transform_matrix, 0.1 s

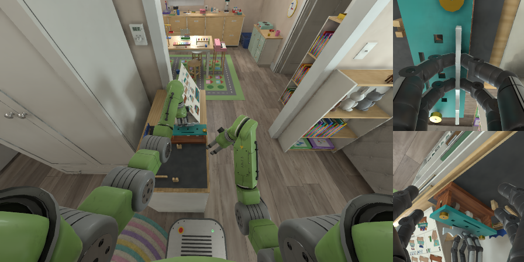R 505 -108 163, 34 25 -91, -71 70 -8, 100, tips 18 -58 147, 18 58 147, -18 58 147, -18 -58 147. L 671 83 127, -1 -10 -99, 100 2 -1, 0, tips 18 7 146, 18 -8 146, -18 -8 146, -18 7 146. Base. Camera 122 -10 749, 62 2 -78, 2 -100 -1
right matrix: -0.617 -0.709 0.341 0.505 -0.670 0.700 0.245 -0.108 -0.413 -0.078 -0.907 0.163; gripper: 0.100; thumb: 0.018 -0.058 0.147; index: 0.018 0.058 0.147; middle: -0.018 0.058 0.147; ring: -0.018 -0.058 0.147
left matrix: -0.022 1.000 -0.009 0.671 0.994 0.021 -0.103 0.083 -0.103 -0.011 -0.995 0.127; gripper: 0.000; thumb: 0.018 0.007 0.146; index: 0.018 -0.008 0.146; middle: -0.018 -0.008 0.146; ring: -0.018 0.007 0.146
base: 0.000 0.000 0.000

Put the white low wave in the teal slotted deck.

right matrix: -0.616 -0.709 0.342 0.505 -0.670 0.700 0.245 -0.108 -0.413 -0.078 -0.907 0.163; thumb: 0.018 -0.057 0.147; index: 0.018 0.059 0.147
left matrix: -0.022 1.000 -0.010 0.671 0.997 0.021 -0.075 0.083 -0.075 -0.011 -0.997 0.126; thumb: 0.018 -0.020 0.129; index: 0.018 0.032 0.116; middle: -0.018 0.031 0.117; ring: -0.018 -0.032 0.117
